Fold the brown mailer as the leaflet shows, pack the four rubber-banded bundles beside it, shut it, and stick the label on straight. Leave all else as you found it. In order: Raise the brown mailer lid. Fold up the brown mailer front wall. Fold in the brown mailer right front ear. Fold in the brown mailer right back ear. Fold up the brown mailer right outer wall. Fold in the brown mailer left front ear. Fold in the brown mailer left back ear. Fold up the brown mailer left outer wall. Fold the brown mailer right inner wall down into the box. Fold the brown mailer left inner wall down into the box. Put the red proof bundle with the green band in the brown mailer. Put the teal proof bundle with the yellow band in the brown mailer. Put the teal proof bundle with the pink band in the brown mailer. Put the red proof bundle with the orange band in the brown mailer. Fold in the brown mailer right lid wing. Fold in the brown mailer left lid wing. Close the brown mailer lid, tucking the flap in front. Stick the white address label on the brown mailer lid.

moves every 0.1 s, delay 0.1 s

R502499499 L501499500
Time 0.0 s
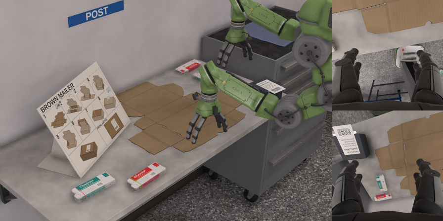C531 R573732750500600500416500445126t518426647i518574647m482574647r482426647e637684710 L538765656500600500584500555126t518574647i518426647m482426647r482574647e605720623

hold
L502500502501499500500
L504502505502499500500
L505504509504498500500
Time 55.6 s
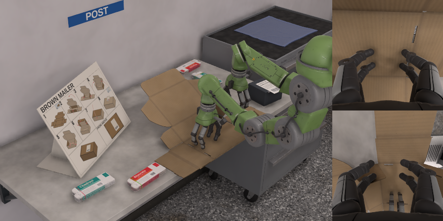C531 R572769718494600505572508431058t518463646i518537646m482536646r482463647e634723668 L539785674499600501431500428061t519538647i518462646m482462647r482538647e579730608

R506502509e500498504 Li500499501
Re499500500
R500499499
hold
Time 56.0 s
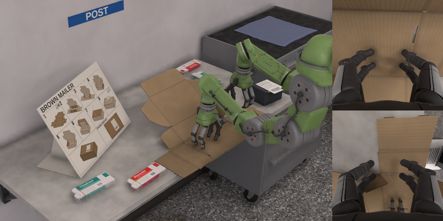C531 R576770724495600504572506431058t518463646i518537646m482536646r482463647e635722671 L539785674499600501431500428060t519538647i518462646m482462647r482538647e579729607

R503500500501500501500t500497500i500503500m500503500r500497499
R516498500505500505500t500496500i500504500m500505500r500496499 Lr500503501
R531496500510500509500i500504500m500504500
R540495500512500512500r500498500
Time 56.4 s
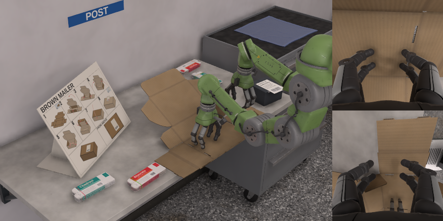C531 R578770724492599507571510431062t518461646i518538646m482539646r482461646e639724669 L539785674500600501431500428061t519538647i518462646m482462647r482538646e579729607

R541495501512500512500
R540497501511500511500
R538501500511500510500
R536508499509500509500 Li500498501
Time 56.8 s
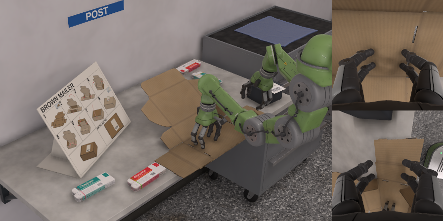C531 R595768725476594523568534435065t518459646i518541646m482541646r482459646e657735655 L539785674499600501431500428060t519538647i518462646m482462647r482538647e579729608

R535517499506500507500
R533528500504500504500
R528536500
R517536501
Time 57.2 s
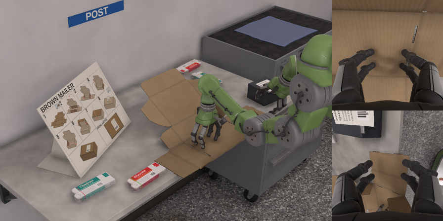C531 R609774725466588532563547439065t518459646i518541646m482541646r482459646e669741643 L539785674500600501431500428060t519538647i518462647m482462647r482538647e579729608

R504531505
R492518511
R486505514
R489489511500501500500
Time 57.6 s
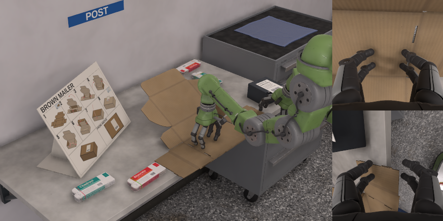C531 R612787728466588533563547439065t518459646i518541646m482541646r482459646e671743641 L539785674500600501431500428060t519538647i518462647m482462647r482538647e579729608

R497477505499502500500
R500465501499503501500
R499459498499504501500
R495456494497505501500
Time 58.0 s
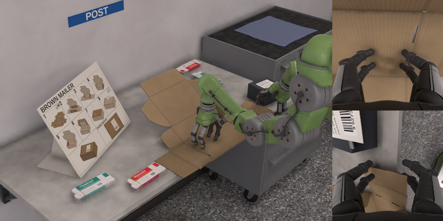C531 R610779731466588533562547437065t518459646i518541646m482541646r482459646e668742646 L539785674500600501431500428060t519538647i518462647m482462647r482538647e579729608

R491455490496507501500
R486457484494509501500
R482461479493511501500
R477467475493511500500m500498500
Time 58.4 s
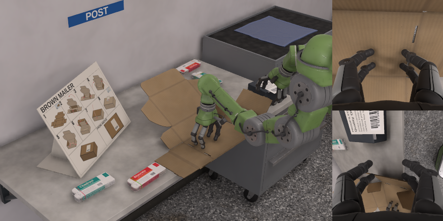C531 R607761727468589532554545429066t518459646i518541646m482542646r482459646e665737649 L539785674500600501431500428060t519538647i518462647m482462647r482538647e579729608

R474472472493511500500
R472478469492512500500
R470485467491512500500 Lr500502501
R468492465492512499500
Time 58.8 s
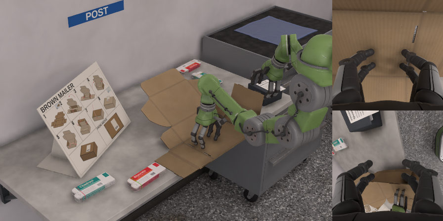C531 R597749716472592528541538417066t518459646i518541646m482542646r482459646e659732651 L539785674500600501431500428060t519538647i518462647m482462647r482538647e579729608

R469498466493511498500
R473502470494509499500
R482505478495506499500
R503501502500499500500e503498499 Le500503499
